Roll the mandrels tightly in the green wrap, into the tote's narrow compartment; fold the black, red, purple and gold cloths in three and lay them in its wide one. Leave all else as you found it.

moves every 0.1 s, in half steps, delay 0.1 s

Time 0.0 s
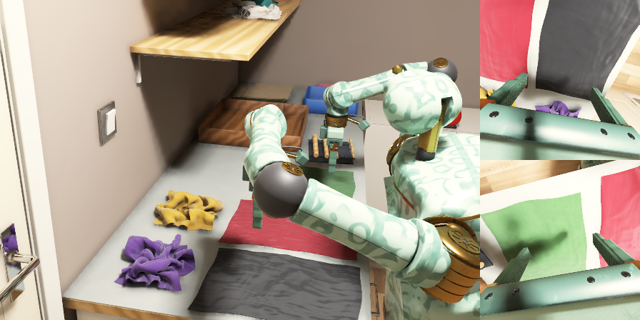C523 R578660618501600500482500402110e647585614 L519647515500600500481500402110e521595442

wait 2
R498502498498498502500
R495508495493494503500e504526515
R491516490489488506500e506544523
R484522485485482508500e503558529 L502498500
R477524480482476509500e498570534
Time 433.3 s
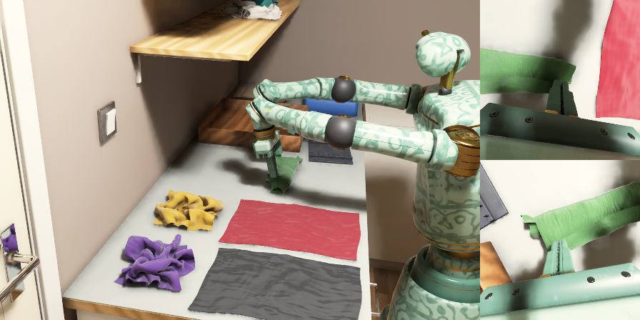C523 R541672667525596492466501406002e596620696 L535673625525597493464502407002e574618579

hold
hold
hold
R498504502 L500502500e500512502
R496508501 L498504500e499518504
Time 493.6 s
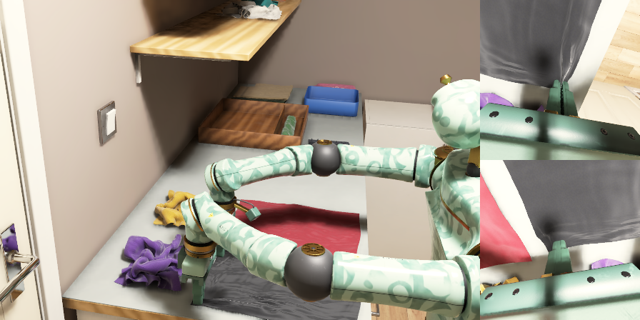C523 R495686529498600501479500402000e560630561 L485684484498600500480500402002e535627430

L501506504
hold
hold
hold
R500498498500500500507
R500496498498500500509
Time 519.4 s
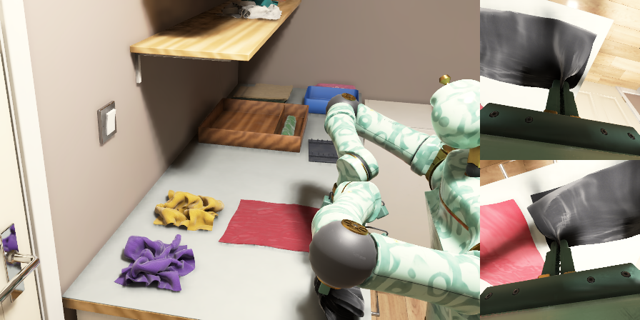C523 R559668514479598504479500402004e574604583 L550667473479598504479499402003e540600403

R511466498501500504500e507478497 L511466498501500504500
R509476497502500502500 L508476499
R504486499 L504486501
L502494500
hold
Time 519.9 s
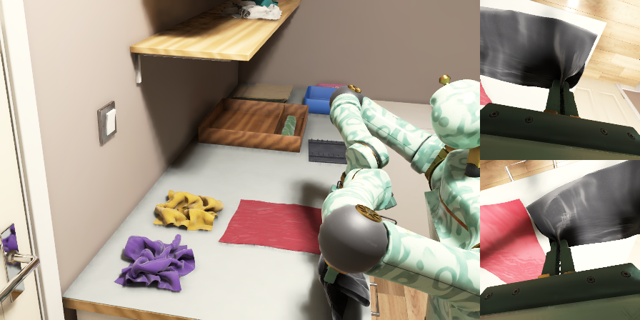C523 R561661513476597505479500402004e576598582 L552660473476597505479500402003e543593402

hold
R489492502499500504500 L489492502500500502500
R477482504501500506500 L477482504501500506500
R466472507501500506500 L465472506501500508500e502498490
R458466507503500509500 L458468507503500509500
R452462508502500511500 L452464508503500509500
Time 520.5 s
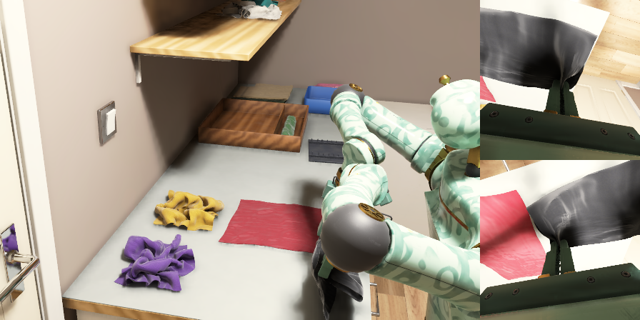C523 R557658514474596505479500402004e577597582 L548657474473596505479499402003e543593402

R448460510502500511500 L448460508502498511500
R445458511502500511500 L446458509502498512500
R445458511502500511500 L446458509502500512500
R445458511502500511500 L446458509502500511500
R448460510502502511500 L448460510502500511500
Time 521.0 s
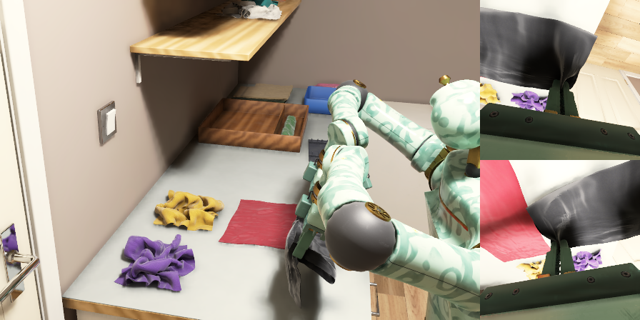C523 R543647517465593507480500402004e578595583 L534646476465593507480500402003e544591400

R454462509502502511500 L452464508502500511500
R460468508502500511500e496502497 L460468508500500510500
R467474505e493506495 L469474505501500508500
R477482504501500504500 L477482504
R488490502 L488490500502500502500
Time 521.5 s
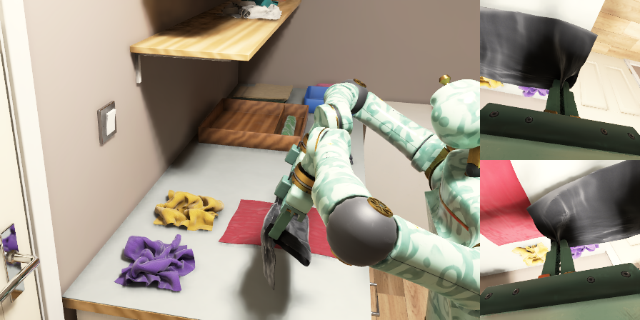C523 R530639519458590509479500402004e578594581 L522637479458590508480500402003e545590401

R498494502500500502500
R502498500 L502498500
hold
hold
hold
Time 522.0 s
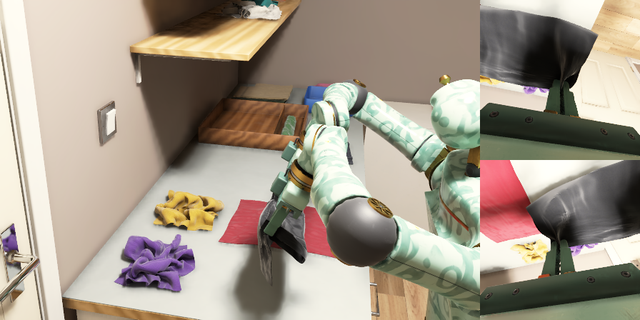C523 R529637519457590509479499402004e578594581 L520636479457590509480500402003e545590401

B500497500
B500492500
B500488500
B500484500
B500480500
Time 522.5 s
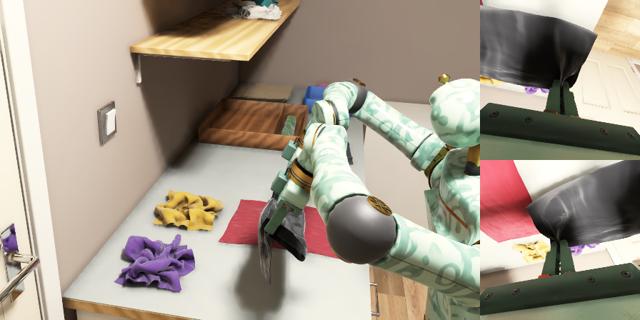C523 R529637522457590509479500402004e578594584 L521636482457590509480500402003e545590404

B501475500
B501471499
B501468499
B500464499
B500460500
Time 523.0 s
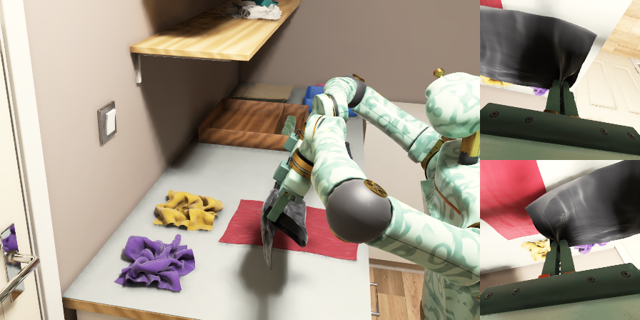C523 R531637536457590509479500402004e581594598 L523636496457590509480500402003e547590418

B501457500
B501453499
L500500500 B501450499
B501447500
B501445500
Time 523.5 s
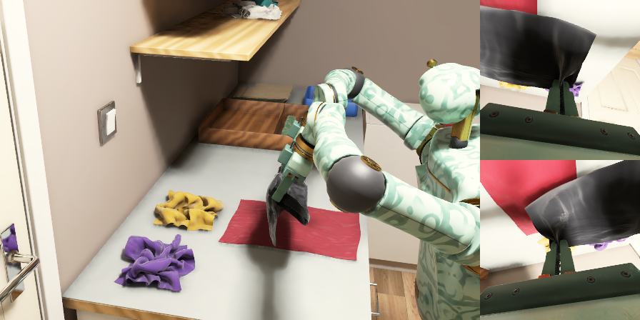C523 R536637560457590509479500402004e585594622 L527636519457590509479500402003e551590441

B501442499
B501439499
B501437499
B501435499
B501434499
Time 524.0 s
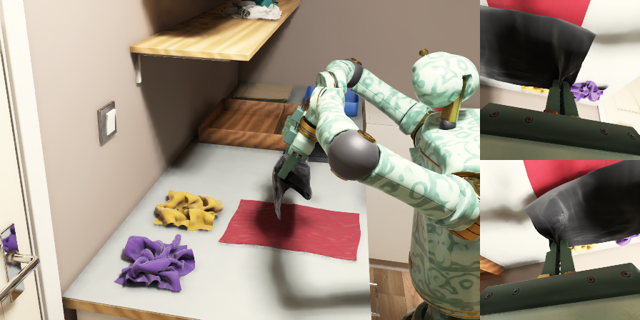C523 R541637591457590509479500402004e591594653 L533636551457590509479500402003e557590473

B501433499
B501431499
B501429499
B501428499
B501429499
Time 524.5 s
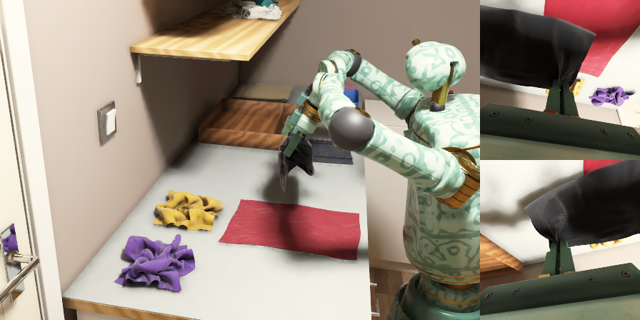C523 R548637627457590509478500402004e597594689 L539636587457590510479500402003e563590509

B501428499
B501428499
B502428499
B502430499
B501430499
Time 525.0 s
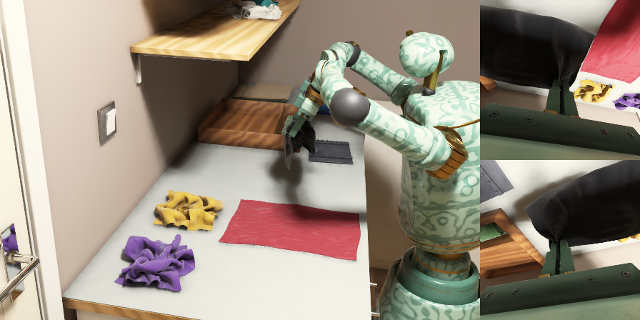C523 R555637666457590509478499402004e605594727 L546636626457590510478500402003e569590547

B501431499
B501432499
B501435499
B501436499
B501437499
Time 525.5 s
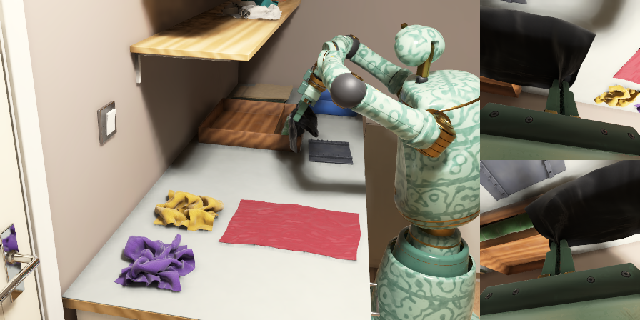C523 R561637699457590509478499403004e612594764 L552636659457590510478500402003e576590584

B501439499
B501442500
B501446500
B501448499
B501451499
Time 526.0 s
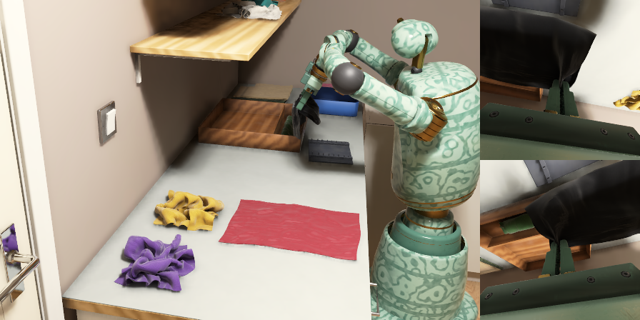C523 R568637734457590509477499403004e618594795 L559636694457590510478500402003e582590615

B501454499
B501458499
B500461500
B500465500
B501469500
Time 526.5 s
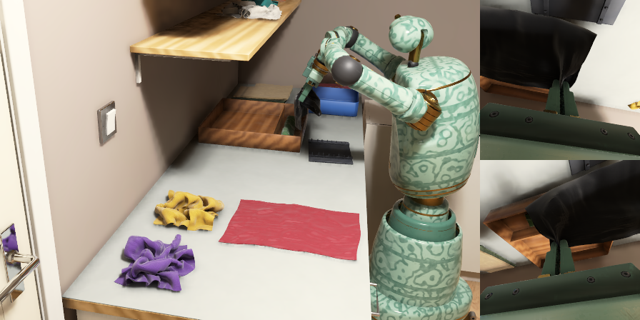C523 R572637758457590510477499403004e623594819 L563636718457590510478500403003e586590639

B501473499
B500476500
B500480500
B500485500
B500489500
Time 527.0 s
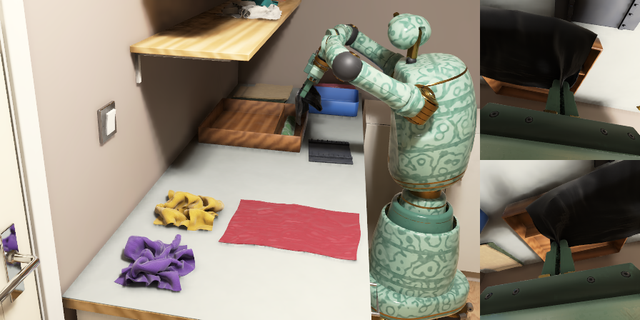C523 R575637772457590510477499403004e625594833 L566636732457590510478500403003e589590653

B500494500
hold
hold
hold
hold
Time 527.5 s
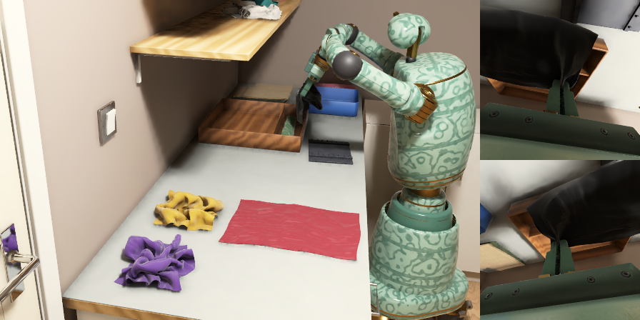C523 R576637775457590510477500403004e626594836 L566636735457590510478500403003e589590656

hold
hold
hold
hold
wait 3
B502499500
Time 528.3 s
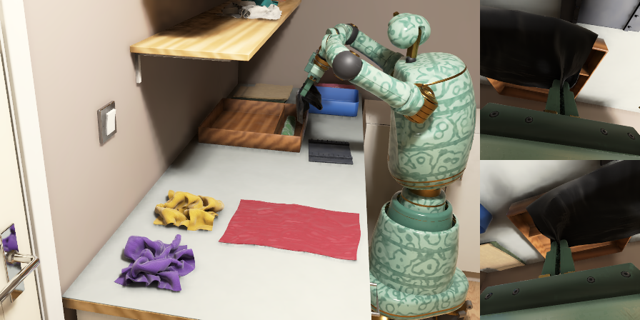C523 R576637775457590510477500403004e626594836 L566636735457590510478500403003e589590656

B506498500
B511498500
B515498500
B517497500
B517497500
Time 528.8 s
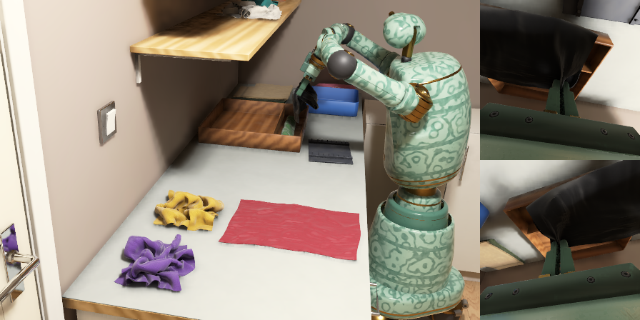C523 R572637776457590510477499403004e622594837 L563636736457590510478500403003e585590658

B514497500
B510498500
B506499500
hold
hold
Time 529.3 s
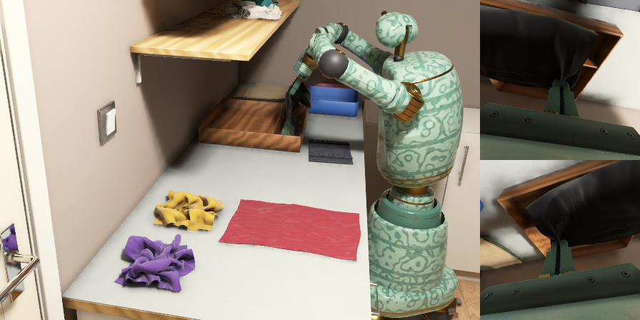C523 R566637779457590510477499403004e616594840 L556636739457590510478500403003e579590660

hold
hold
hold
R483500503501500504500 L483500503501500504500
R462500508503500509500 L462500508501500508500
R445504513502498511500 L445504511502500512500
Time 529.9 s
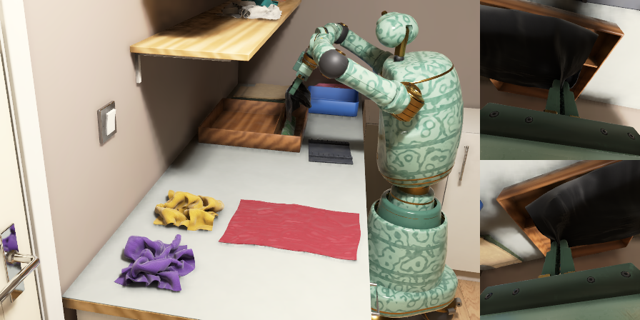C523 R565637779457590510477500403004e616595840 L556636739457590510477500403003e579590661

R435506516504498513500 L437506514502498514500
R431506515504500515500 L433508513504498515500
R429508515504500513500 L431508515504500513500
R431510515502498511500 L431510513502500511500
R435514516501498508500 L435514514501500508500
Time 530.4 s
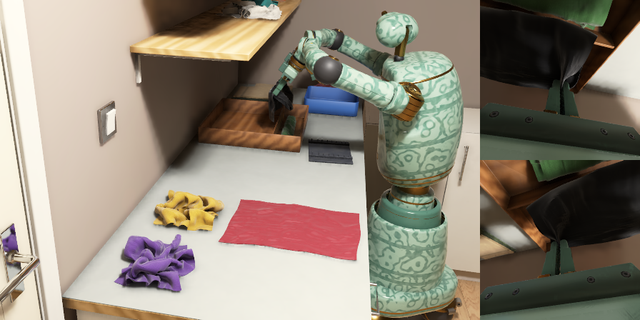C523 R547639783447584512478500402004e611602838 L538638743447584512478500402003e575597664

R443520515 L443520513
R449528512 L448528510
R452540510 L452540508
R454552511 L454550509
R454556511 L454554509
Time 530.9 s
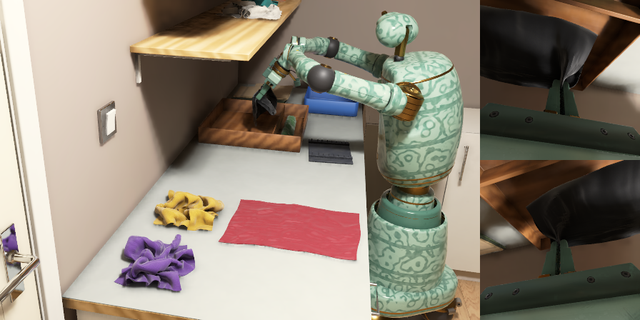C523 R532646786444582512479500402004e607611836 L523645746444582512479500402003e572605669

R454554511 L454554509
R454550511 L450550508
R449548512500500498500 L448546510500500500500
R447546512 L448546510500500498500
R447544512501502496500 L446544509498500498500
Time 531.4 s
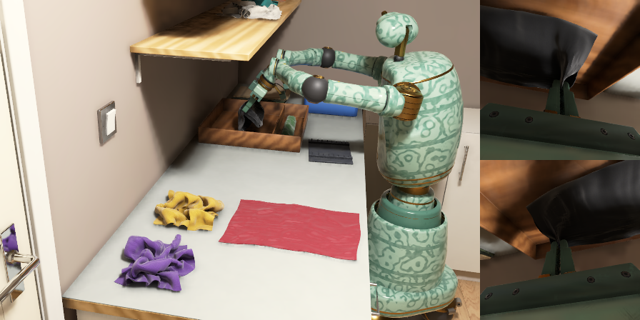C523 R520659789445582512479500402004e602621831 L511658749445583512479500402003e569616676

R452540510501502496500 L450540510498500498500
R458538511499500496500 L454536509498500498500
R462534510 L460532508
R464532508500500498500 L463530506500500498500
R466530507500500498500 L465528504498500498500
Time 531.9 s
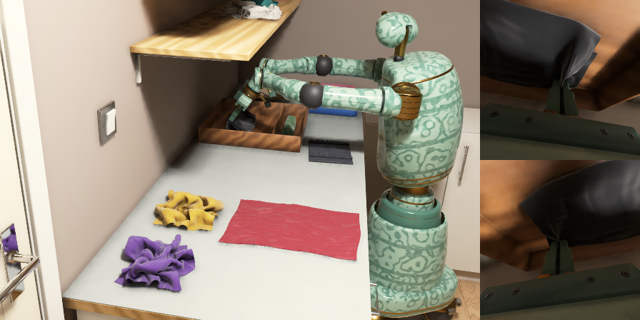C523 R506672792448585511479500402004e598628820 L497671752448585511478500402003e569624687

R470530507500500498500 L467526505498500498500
R474526508500500498500 L471524505
R477522506500500498500 L473520504
R483516503500502498500 L479512503500498500500
R489510504500502498500 L488508500
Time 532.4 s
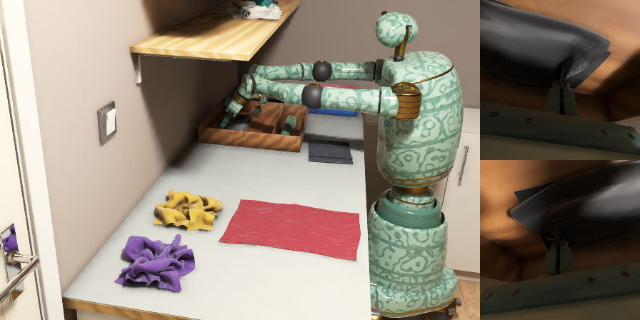C523 R498679794451586510479500402004e595631807 L489678754450586511478500402003e573629702

R495504503 L496504499498500500500
hold
hold
hold
hold
